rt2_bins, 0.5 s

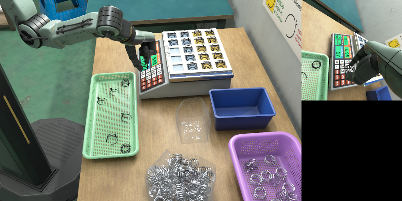R 185 -535 135, -2 -19 -98, 100 -8 0, 13, tips 20 34 148, 21 79 150, 8 53 78, -13 50 70. Base. Camera -580 -956 822, 62 33 -71, 43 -90 -4

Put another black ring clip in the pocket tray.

0 203 88 155 129 129 138 255 128 128 128 128 128 128 128 128 128 128 128 128 128 128 128
